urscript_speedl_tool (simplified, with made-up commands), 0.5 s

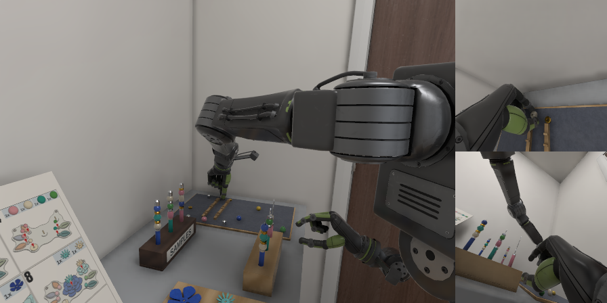R 201 343 648, -94 26 21, -21 -95 23, 15, tips 15 26 125, 15 68 125, 7 43 74, -10 40 66, -22 39 60. L -7 380 983, -1 100 -1, 21 -1 -98, 3, tips 15 -34 125, 15 -61 126, 6 -43 74, -10 -40 66, -21 -39 59. Base. Camera 404, 1 21 98, 100 -3 0

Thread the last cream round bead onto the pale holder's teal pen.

right: speedl(in_tool([0.000, 0.000, 0.000, 0.00, 0.00, 0.00]), a=5)
right: rq_move(216)
right: set_thumb([0.000, 0.000, 0.000])
right: set_index([0.000, 0.000, 0.000])
right: set_middle([0.000, 0.000, 0.000])
right: set_ring([0.000, 0.000, 0.000])
right: set_little([0.000, 0.000, 0.000])
left: speedl(in_tool([0.001, 0.000, -0.010, 0.00, 0.00, 0.00]), a=5)
left: rq_move(254)
left: set_thumb([0.002, -0.008, -0.003])
left: set_index([0.002, 0.010, -0.003])
left: set_middle([0.000, 0.000, -0.012])
left: set_ring([0.000, 0.000, -0.010])
left: set_little([0.001, 0.000, -0.007])
set_base([0.000, 0.000, 0.000])
